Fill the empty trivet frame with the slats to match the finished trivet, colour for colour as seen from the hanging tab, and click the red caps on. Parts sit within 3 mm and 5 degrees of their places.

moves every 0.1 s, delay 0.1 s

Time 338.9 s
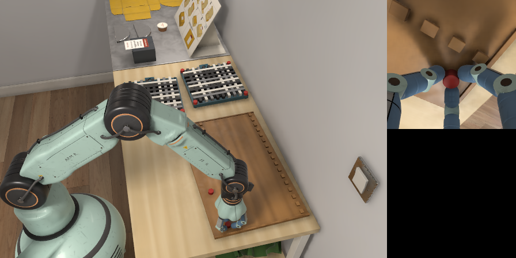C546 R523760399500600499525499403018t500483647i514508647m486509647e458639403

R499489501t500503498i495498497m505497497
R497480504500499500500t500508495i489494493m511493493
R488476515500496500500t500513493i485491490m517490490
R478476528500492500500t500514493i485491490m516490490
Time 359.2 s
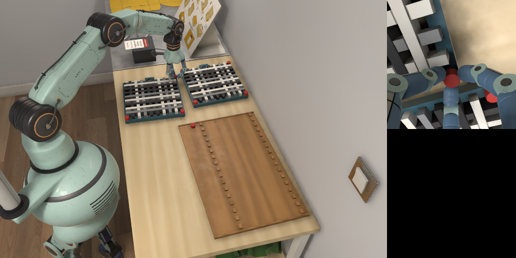C546 R477756589501600500559499581018t500484646i515508647m486508646e423661528

hold
hold
Rt500498500
R500497500
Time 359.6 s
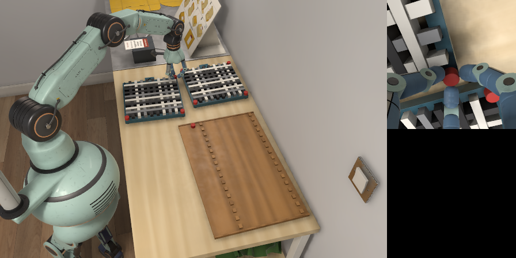C546 R477756589501600500559499581020t500483646i517509646m485508646e423661528

R500494500
R500492500
R499493500m499501500
R500495500m498501500
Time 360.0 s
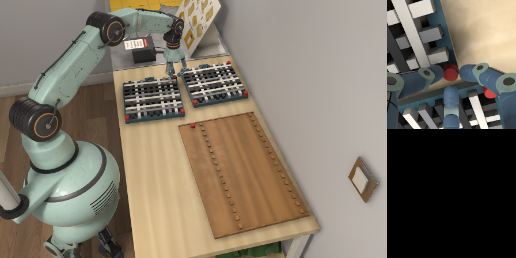C546 R477753589501600500559499581021t500481646i517509646m485508646e423660528

R500498500
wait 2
Rt500504500i496498500m504498500
hold
Rt500504500i496498500m504498500
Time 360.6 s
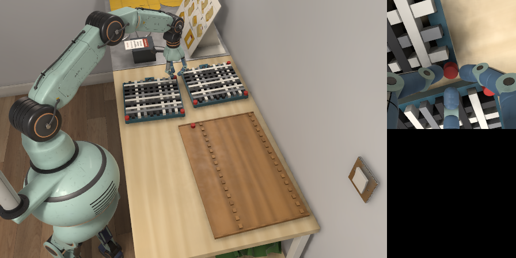C546 R477753589501600500559499581021t500482646i516509647m484509646e422659528

Rt500504500i496498500m504498500
Rt500504500i496498500m504498500
Rt500504500i496498500m504498500
Rt500504500i495497500m504497500
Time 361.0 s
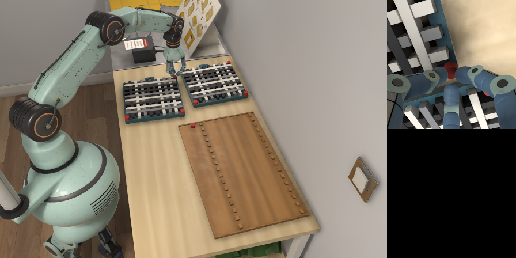C546 R477753589501600500559499581010t500487646i511506647m489507647e422659528

Rt500504500i495497500m504497500
Rt500504500i495497500m505497500
Rt500504501
R500501500t500502500i498499499m502499499
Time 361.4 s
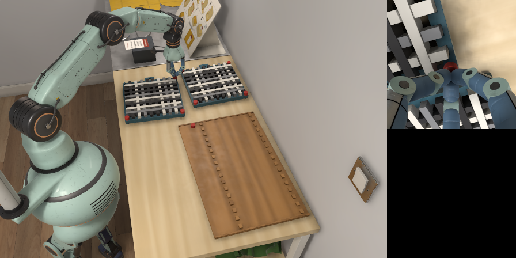C546 R477753589501600500559499581001t500491647i507504647m493504647e422659528

R500503500t500505498i493496496m507496496
R500505500t500505497i492495496m508496496
R500507500
R500509500
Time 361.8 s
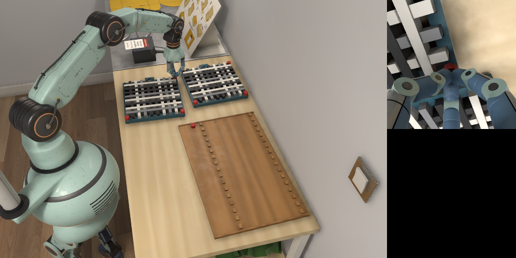C546 R477754589501600500559499581000t500492647i506503647m493503647e422660528

R500515499
R500519499t500516491i479489486m521489486
R499521499t500527481i467482470m533482470
R499522499t500533475i461478459m539479459
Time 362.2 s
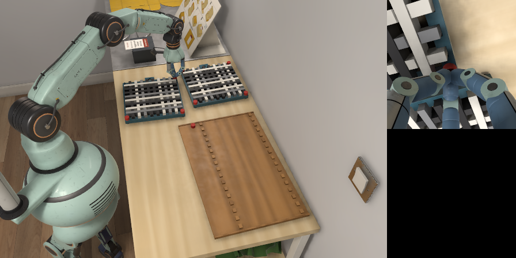C546 R477754589502600501559498581000t500493647i505502647m494502647e423660528

Rm538479460
R500517499t500531476i462479461m538479461
R500509499
R500501498
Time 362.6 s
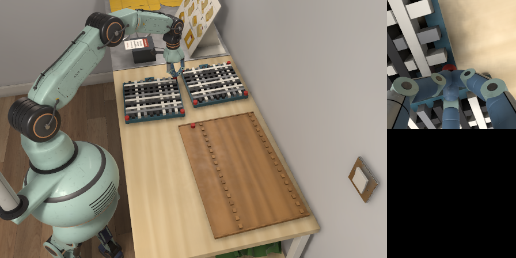C546 R477754589502600501559498581000t500494646i505502646m495502646e423660528

R500494498
R500491499
hold
hold
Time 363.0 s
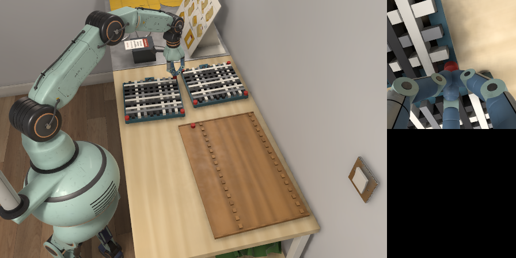C546 R477752588501600500559499581000t500494646i505503646m495502646e422659528

hold
R502493495500498500500t500530477i463479461m537479461
R504487487500496500500t500521485i472484474m528484474
R507488474500492500500t500501496i495497493m506497493
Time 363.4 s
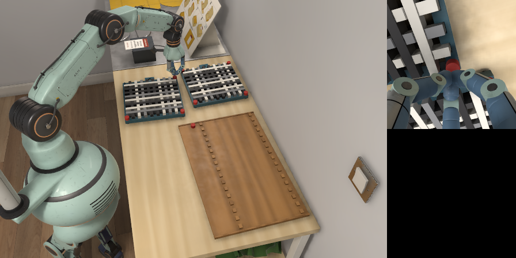C546 R478750587501600500557499582000t500494646i505503646m495502646e422658527

R510493463500488500500t500486501i513507500m488507500
R513496455500485500500t500485501i515508501m486508501
R514498451499484500500i513507502
R514499451499484500500i507504501
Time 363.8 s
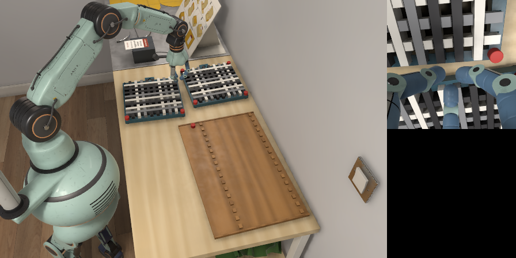C546 R482747570501600501541499591020t500481646i515508646m485508646e423647519

R514499451499484500500
R514500450499484500500i500501500
R514500449500484500500m500501500
R514500451500484500500t500501500i499500500m501500500
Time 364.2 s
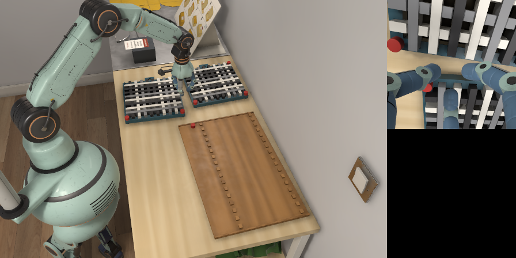C546 R487747548501600500517500599028t500478646i519511646m481510647e425639509

R514501452499484500500
R513503452499484500500
R513505452499484500500
R513507455499485500500
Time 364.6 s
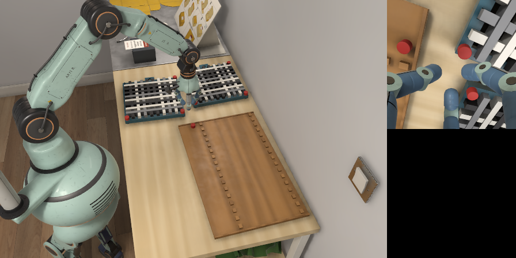C546 R493748527501600500493500600027t500479646i519511646m481510647e428634499

R511509462499487500500
R507514475499492499500
R503516487500496499500
R501511496
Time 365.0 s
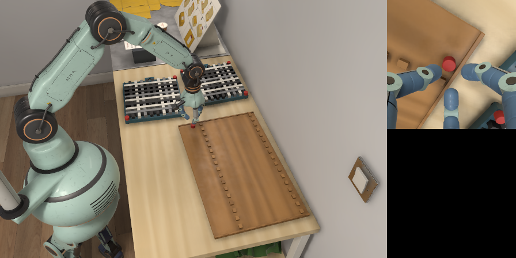C546 R497753513501600500477500597027t500479646i519511646m482510647e433634492

hold
R500501500499500500500
R500500500
hold
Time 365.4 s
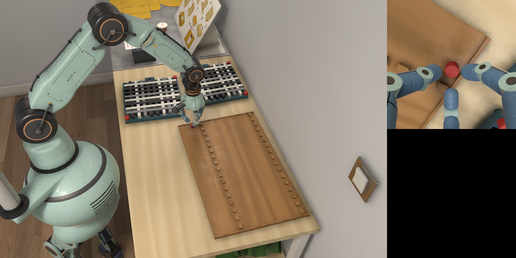C546 R497755512501600500476501597027t500479646i519511646m482510647e434635492

R500500501
R500504501
R501508501
R501510501
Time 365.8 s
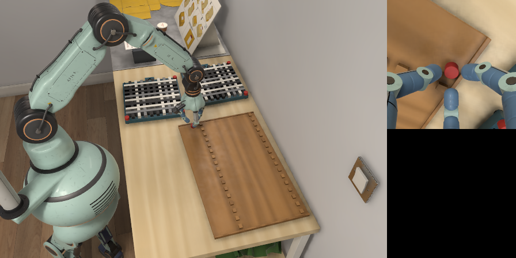C546 R497756512501600499476501597027t500479646i519511646m482510647e434635492

R500510501
R500508500
R500505500
R500503500
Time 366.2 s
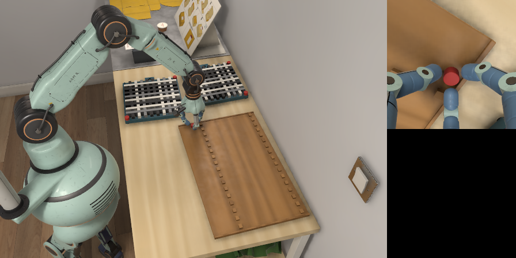C546 R497760513501600499476501597026t500479646i518510646m482510647e436637493

Rm500501500
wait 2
R500500500t500501500i499500500m502500500
R500499501t500504498i495498498m506498497
R500499501
R500499500t500504499i496498498m505498498
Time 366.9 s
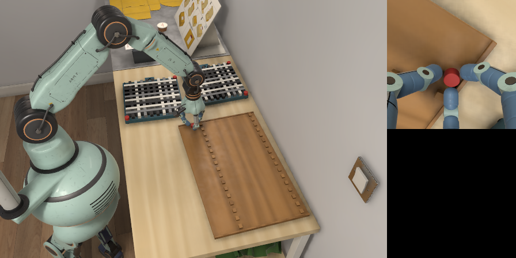C546 R497760513501600499476501597020t500481645i516509645m485508645e436638493

R499499497t500502500m502499500
R499500495
R499500494i498499500m502499500
R498500495t500502499m502498499
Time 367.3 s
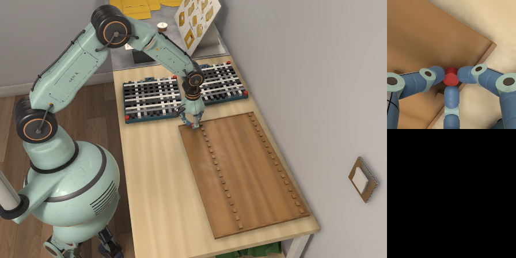C546 R497760511501600499476501597017t500483645i514508644m487508645e436637492

hold
R500500499i497499499m502498499
hold
Ri497498499
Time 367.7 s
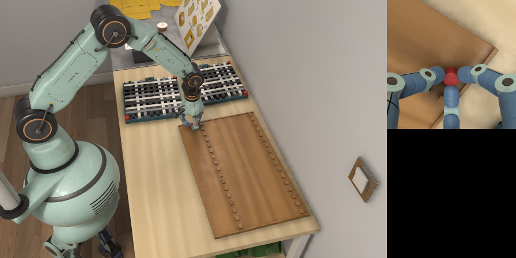C546 R496760510501600499476501597016t500483645i514508645m487507645e436637492

Ri498499499m502499499
Rt500501500i500499500m501500500
Rt500499500i501501500m499501500
Ri501501500
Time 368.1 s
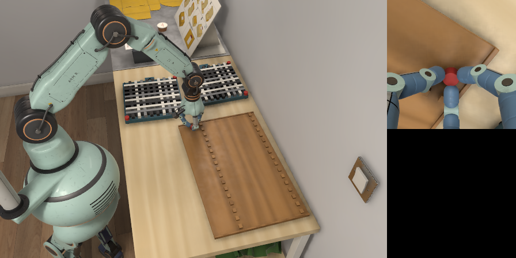C546 R496760510501600499476501597016t500483645i514508645m487507645e436637492

Rt500499500i501501500
R500502500
R500504500
Ri501500500m498501500
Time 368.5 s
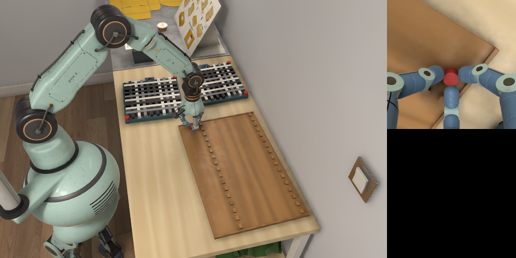C546 R496760510501600499476501597019t500482645i515509645m486508645e436637492

R500501500
Rt500499501i501501501m498501501
Rt500498501i502501501m498501501
Rt500503501i498499501m501499501
R500500500m502499501
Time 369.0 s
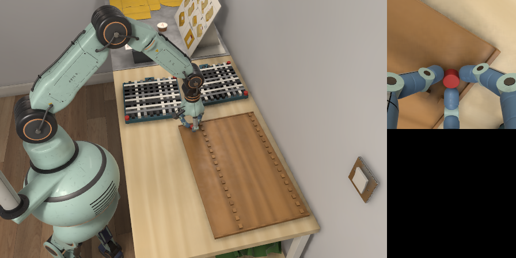C546 R496761510501600499476501597021t500481646i516509646m484509646e436637492

R500499500t500504501i497498501
Rt500505500i496498500m503498500
R500498500t500500499i501500500m504498500
R499490501t500502499i498498499m501499499
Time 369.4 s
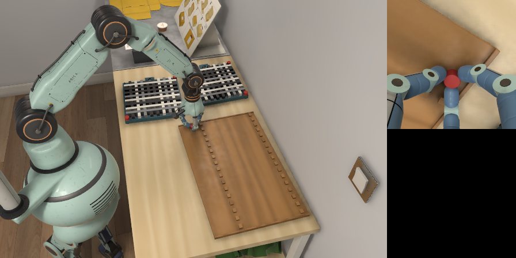C546 R496760510501600499476501597017t500485647i514509647m486508647e436637492

R496480503500499500500t500507497i491494495m507496496
R486476512500496500500t500512495i485491492m512493493
R475477521500493500500t500510495i487493493m511494494
R467482529500492500500
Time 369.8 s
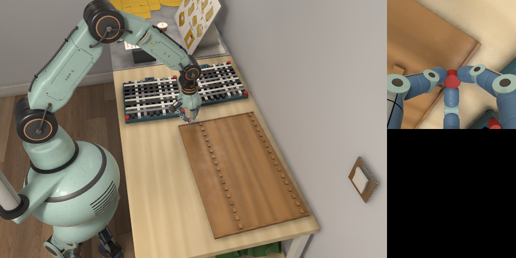C546 R492752514501600500472501596014t500486647i514508647m487508646e431632492

R463487533500491501500t500509496
R460493535500489501500i488492493
R460497535500489500500i487492493m511493494
R459499535500490500500t500510495i486491492m512493493
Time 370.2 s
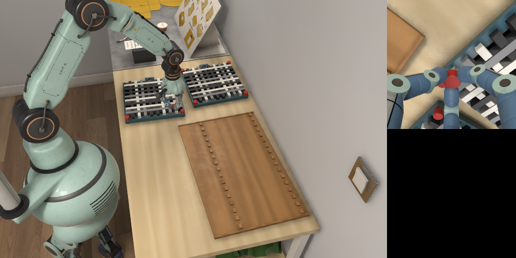C546 R476747529501600499458501591014t500486646i513508647m487508646e420626498

R459499535500490501500t500511495i485491492m513493493
R460500535500489501500t500512494i485491491m514493492
R459500536501489501500i484490491m514492492
R460500535501490501500t500513493i483490490m515492491
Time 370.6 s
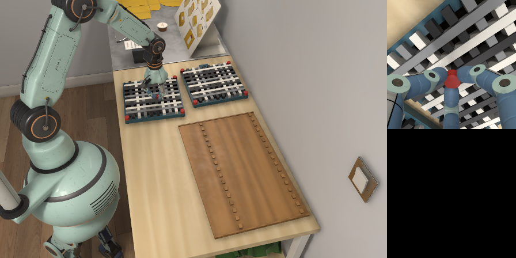C546 R458747545501600499444501583014t500486646i513508646m487507646e409624505

R460500534500490500500t500513494
R460500535500489500500
R459501536500489501500
R459502536501489501500
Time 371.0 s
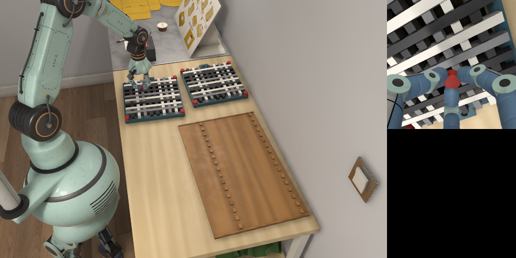C546 R439747562501600499430502572013t500486646i513508646m487507646e397625513

R461503534501490501500
R463505532500490501500
R468507528500491500500
R478512519501494500500
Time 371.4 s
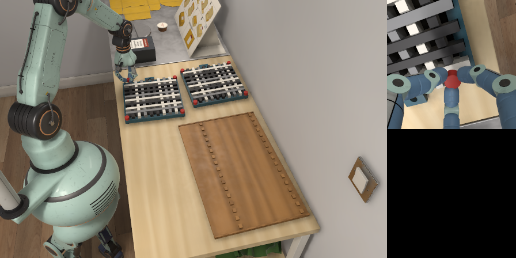C546 R424749575501600499421501562013t500486646i513508646m487507646e392628519

R488516510
R496511504
hold
R500500500
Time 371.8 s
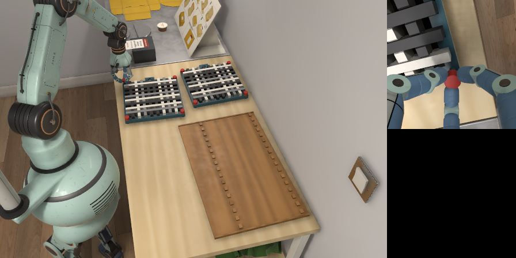C546 R420753580501600500419501559013t500486646i513508646m487507646e389632523

hold
R500501500500499500500
R500502500
R500503500
R500503500
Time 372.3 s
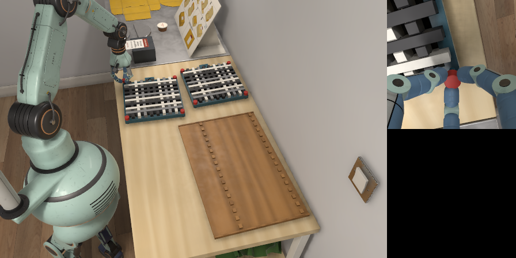C546 R420754580501600500419501558013t500486646i513508646m487507646e389632523

R500504500
R500504500
R500504500
hold
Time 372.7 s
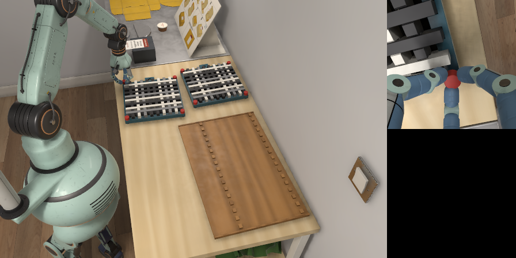C546 R420756580501600500419501558013t500486646i513508646m487507646e390633524

R500501500
hold
hold
Rt500510495i487492493m511494494
Rt500503499i495497498m504498498
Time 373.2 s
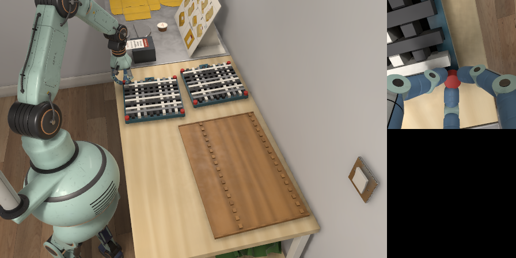C546 R420756580501600500419501558014t500486646i513508646m487507646e390633524

Rt500499500i501501500m499501500
Rt500497500i503502500m497501500
Rt500497500m497502500
Rt500497500m498501500
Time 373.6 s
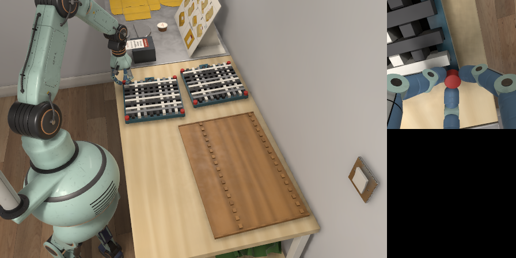C546 R420756580501600500419501558018t500484647i516510647m485509646e390633524

Rm500500499
Rm501500500
Rt500497500
R501497500
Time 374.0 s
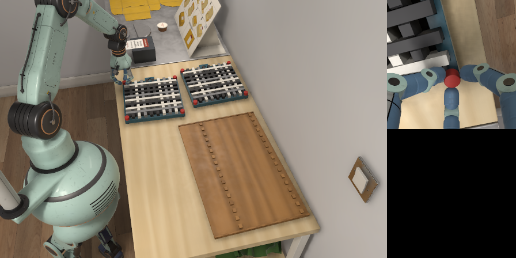C546 R419756580501600500419501558020t500484646i517510647m485509646e390633524

R501494500
R500492500t500497501
R499492500t500499501
Rm499500500
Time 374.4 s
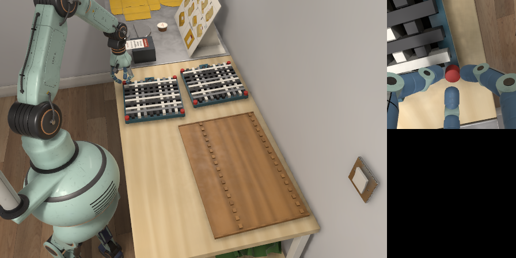C546 R420754580501600500419501558022t500481646i517510647m485509646e389632523

hold
R500500501
hold
Rt500506500i496497500m503498501
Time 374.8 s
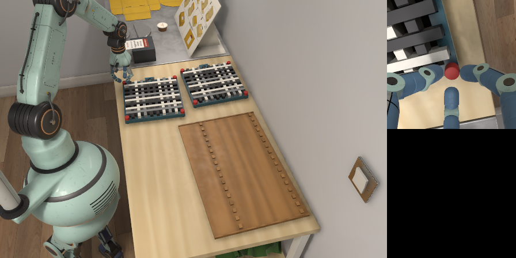C546 R419753580501600500419501558022t500481647i517510647m484509646e389631523

hold
Rt500506500i495497500m504498501
Rt500506500i495497500m505497500
Rt500506500i495497500m505497500
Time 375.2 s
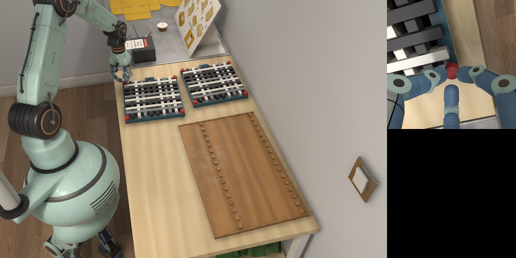C546 R419753580501600500419501558013t500487647i512507647m487508647e389631523

Rt500506499i495497499m506497499
Rt500506499i495497499m506497499
Rt500504500i495497500m505497500
Rt500501499i499499499m502499499
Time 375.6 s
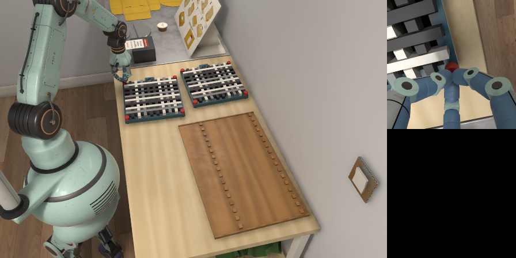C546 R419753580501600500419501558000t500493647i508505647m493505647e389631523

R500502500t500505498i494496497m506496497
R500504500t500506497i494496496m507496496
R500506500t500506498i494496497m506496497
R500508500
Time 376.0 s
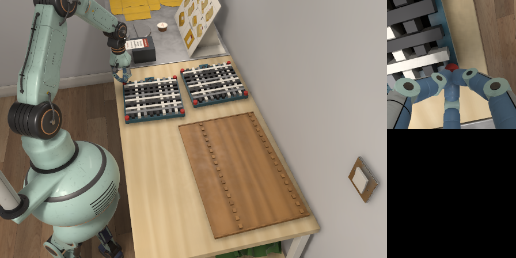C546 R419754580501600500419501558000t500494647i507504647m494504647e389632523

R500511499t500516490i480488486m520488486
R500514500499500501500t500527481i468481471m532481471
R499516500t500533475i463478461m537478461
R499518500
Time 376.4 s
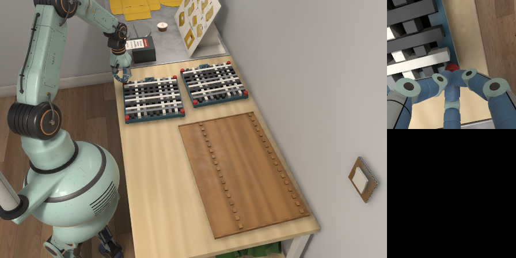C546 R420754580501600500419500558000t500495646i505504646m495504646e390632524

R499518500t500531476
R499517500
R499512500
R498505500i464478463
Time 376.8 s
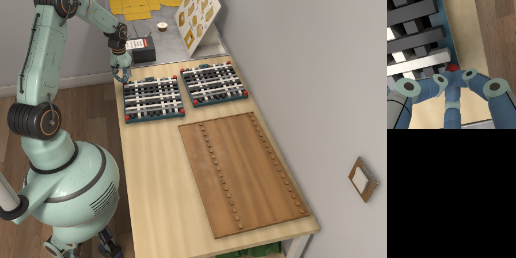C546 R420754580501600500419501558000t500496646i505504646m495504646e390633524

R498498500
R499493500
R500492499
R500496499
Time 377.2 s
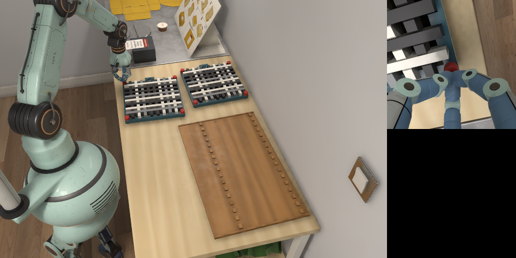C546 R419753580500600500419501558000t500496646i505504646m495504646e389632523

hold
hold
R501488499t500524483i469481471m530481471
R502476495500502500500t500494499i497497495m503497495
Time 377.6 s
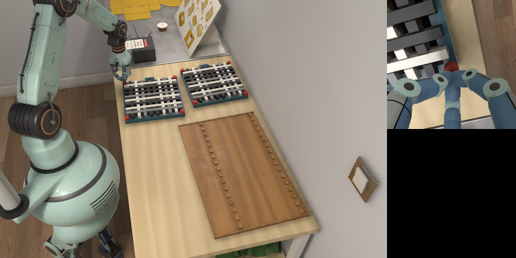C546 R419752580500600499419500558000t500496646i505504646m495504646e389631523

R506471485500505500500t500455504i536520504m464520504
R511470475500508500500t500442502i552530502m449529502
R515475466500511500500i549529501m450529501
R517480461500513500500t500473496
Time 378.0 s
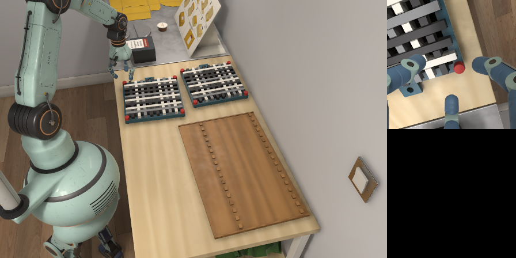C546 R423739572500600500424500565080t500449650i540523651m461523650e388624515

R518483459499514500500m488507497
R518484459499514500500
R518484459499513500500
R517484459499513500500
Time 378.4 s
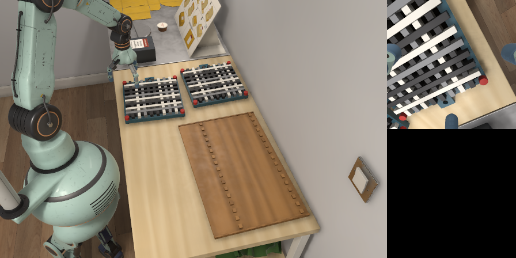C546 R430732554500600500440500580120t500432646i559534647m441534647e388615502

R516485462499513500500
R514487467500511500500
R512490474500509500500
R508493481499506500500
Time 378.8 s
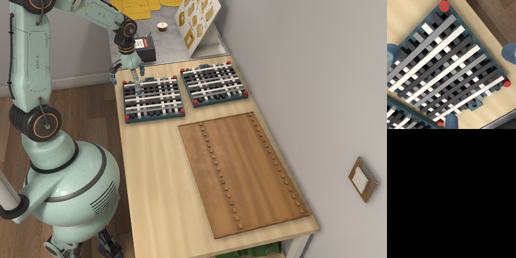C546 R436725538500600501455499589120t500432646i559534647m441534647e387610491

R504496490499503500500
hold
hold
hold
